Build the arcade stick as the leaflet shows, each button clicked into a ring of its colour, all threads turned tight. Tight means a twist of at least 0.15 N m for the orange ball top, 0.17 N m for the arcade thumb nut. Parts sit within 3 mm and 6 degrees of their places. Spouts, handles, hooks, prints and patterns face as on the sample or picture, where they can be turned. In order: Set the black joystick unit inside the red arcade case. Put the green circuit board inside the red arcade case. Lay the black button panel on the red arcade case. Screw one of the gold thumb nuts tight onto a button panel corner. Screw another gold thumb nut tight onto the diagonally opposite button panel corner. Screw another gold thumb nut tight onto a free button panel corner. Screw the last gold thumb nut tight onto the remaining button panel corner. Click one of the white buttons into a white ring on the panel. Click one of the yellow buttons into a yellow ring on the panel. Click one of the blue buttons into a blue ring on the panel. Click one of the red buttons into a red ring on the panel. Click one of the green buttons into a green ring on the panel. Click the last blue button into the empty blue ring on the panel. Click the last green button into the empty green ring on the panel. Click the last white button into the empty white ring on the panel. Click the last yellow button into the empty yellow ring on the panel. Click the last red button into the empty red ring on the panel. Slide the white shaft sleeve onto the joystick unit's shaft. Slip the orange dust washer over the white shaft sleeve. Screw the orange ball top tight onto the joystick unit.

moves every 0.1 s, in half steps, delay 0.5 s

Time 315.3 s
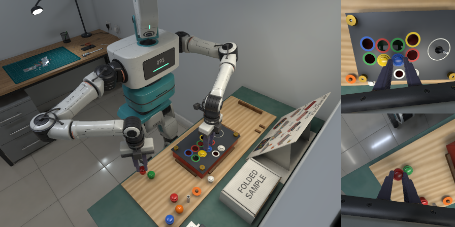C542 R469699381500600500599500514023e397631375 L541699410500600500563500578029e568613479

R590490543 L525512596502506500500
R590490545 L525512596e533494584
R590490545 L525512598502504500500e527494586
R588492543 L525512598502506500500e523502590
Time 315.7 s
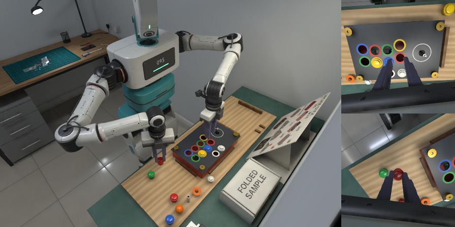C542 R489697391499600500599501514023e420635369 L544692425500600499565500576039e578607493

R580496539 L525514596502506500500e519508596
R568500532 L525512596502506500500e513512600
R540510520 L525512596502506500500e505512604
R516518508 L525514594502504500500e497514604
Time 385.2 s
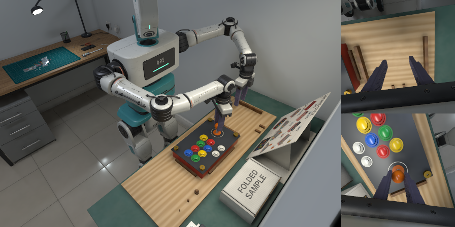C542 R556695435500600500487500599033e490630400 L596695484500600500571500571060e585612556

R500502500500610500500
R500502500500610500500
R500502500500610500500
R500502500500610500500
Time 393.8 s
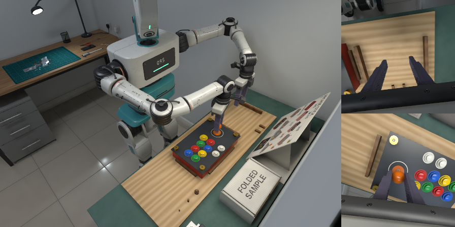C542 R556696435500600500432500427033e489636401 L596695484500600500571500571060e585612556

R500500502500604500510
R500498500500576500509
R500498500500542500500
R498500500502506500500
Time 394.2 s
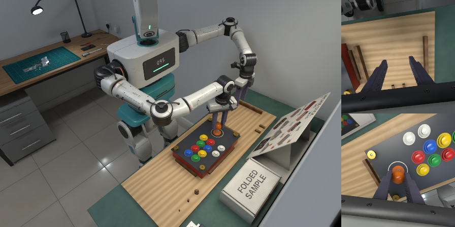C542 R556696435500600500400500502033e489639402 L596695484500600500571500571060e585612556

R498502500502476502500
R500500500500438502500
R502500500500406500500
R500500500500392500500
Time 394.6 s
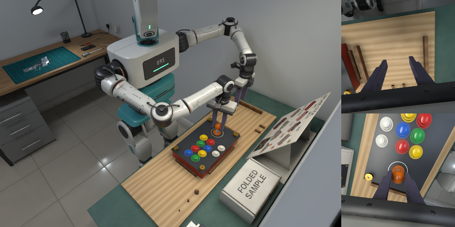C542 R556695435501600499423501564042e489642403 L596695484500600500571500571060e585612556

R498500498500390500500
R500500500500390498500
R500500500500392500500
R500500500500392500500
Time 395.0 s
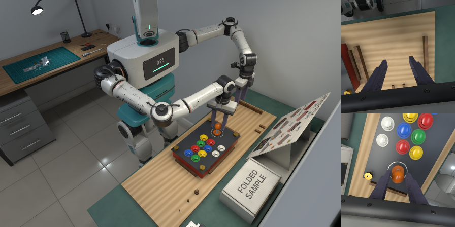C542 R556696435500600500407500536042e490640403 L596695484500600500571500571060e585612556

R500500500502390500500
R500500500502390500500
R500500500500390500500
R500500500500390500500
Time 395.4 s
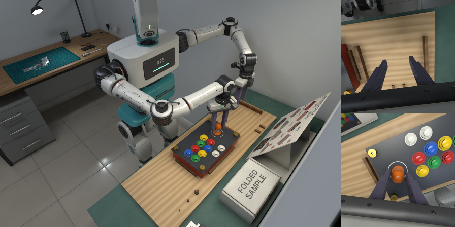C542 R556696435500600499415500447042e489637402 L596695484500600500571500571060e585612556

R500498500500392500500
R500500500500392500500
R500500500500390500500e500500500
R500500500502390500500
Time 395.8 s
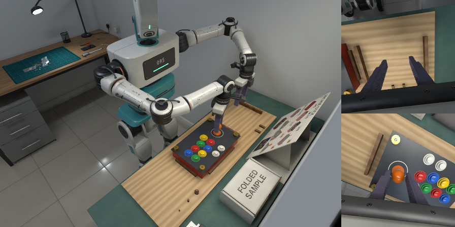C542 R556696435500600500472500404042e489634401 L596695484500600500571500571060e585612556

R500500500502390500500
R502500500500390500500
R500500500500392500500
R500500500500392500500
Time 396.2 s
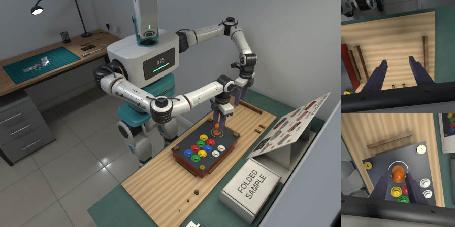C542 R556696435500600499552499415042e490632401 L596695484500600500571500571060e585612556

R500500500500390500500
R500500500500390500500
R500500500500390500500
R500500500500390500500
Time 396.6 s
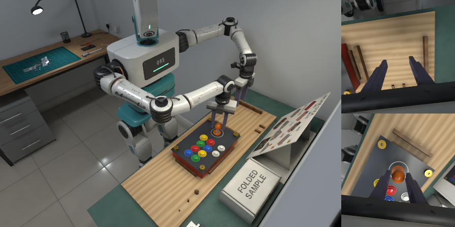C542 R556696435500600500598500482042e490631400 L596695484500600500571500571060e585612556

R500500500500392500500
R500500500500392500500
R500500500500396500487
R500500500500422500500
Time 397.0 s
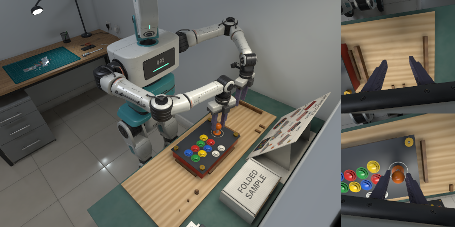C542 R556696435500600500573500568042e490629400 L596695484500600500571500571060e585612556

R500500498500454500500
R500500498500480500500
hold
hold
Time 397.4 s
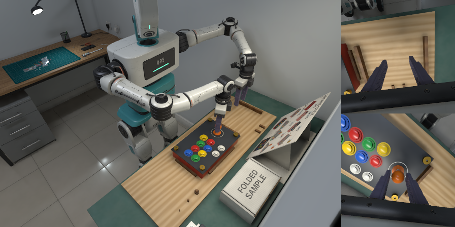C542 R556696435500600500510500599042e490628400 L596695484500600500571500571060e585612556

hold
R500498500500500500495
hold
hold
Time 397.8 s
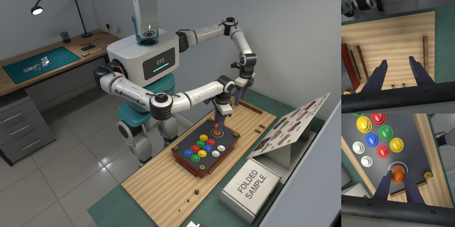C542 R556696435500600500479500598033e490628400 L596695484500600500571500571060e585612556

hold
hold
R500498502
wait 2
R500498500500514500500
R500498500500532500500
R500498500500564500500
R500498500500594500500e502508502
R500498500500606500500
R500500500500608500500
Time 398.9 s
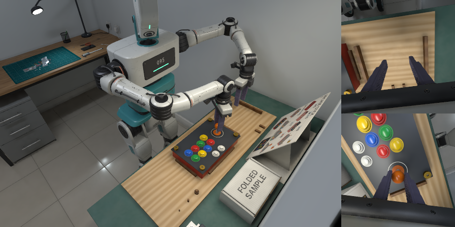C542 R556696435500600500481500598033e490628400 L596695484500600500571500571060e585612556

R500500500500610500500
R500500500500610500500
R500498500500610500500
R498498500500610500500
